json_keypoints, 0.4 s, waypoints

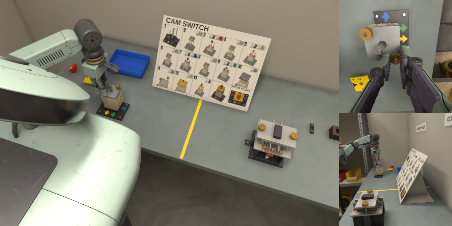R 542 132 129, 0 0 -100, -100 6 0, 15. Base. Camera -18 -299 885, 57 17 -80, 32 -95 2
{"arm": {"points": [541.8, 132.0, 248.7, 559.3, 131.3, 128.6, 524.2, 133.4, 128.7]}, "base": [0.0, 0.0, 0.000]}

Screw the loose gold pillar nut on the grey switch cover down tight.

{"arm": {"points": [542.1, 132.8, 249.6, 566.9, 135.1, 129.5, 517.0, 131.1, 129.6]}, "base": [-0.3, -0.3, 0.000]}
